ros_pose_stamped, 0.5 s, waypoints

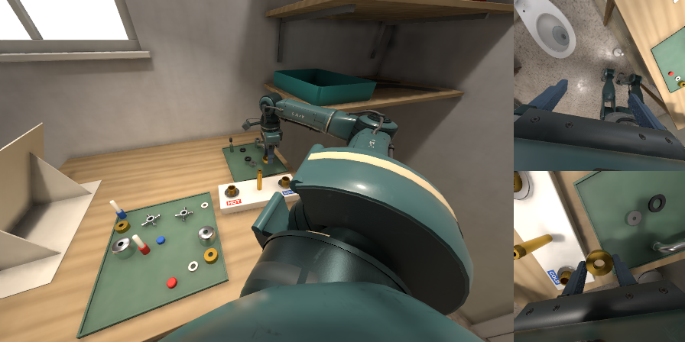R 315 -600 927, 0 -1 -100, 63 -78 1, 47. L 307 281 1163, 0 0 -100, 0 -100 0, 110. Base. Head -61 38. Camera 72 -75 1305, 39 -69 -61, -87 -49 0
right_pose: {position: {x: 0.3149, y: -0.5999, z: 0.9270}, orientation: {x: 0.942, y: 0.335, z: 0.000, w: 0.005}}
right_gripper: {position: 0.0467}
left_pose: {position: {x: 0.3070, y: 0.2808, z: 1.1626}, orientation: {x: -1.000, y: 0.000, z: 0.000, w: 0.000}}
left_gripper: {position: 0.1100}
base: {forward: 0.0000, left: 0.0000, turn_left: 0.000}
head: {pan: -1.056, tilt: 0.661}

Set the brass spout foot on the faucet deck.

right_pose: {position: {x: 0.3028, y: -0.4924, z: 0.9756}, orientation: {x: 0.942, y: 0.335, z: -0.001, w: 0.002}}
right_gripper: {position: 0.0371}
left_pose: {position: {x: 0.3070, y: 0.2810, z: 1.1626}, orientation: {x: -1.000, y: 0.000, z: 0.000, w: 0.000}}
base: {forward: 0.0000, left: 0.0001, turn_left: 0.000}
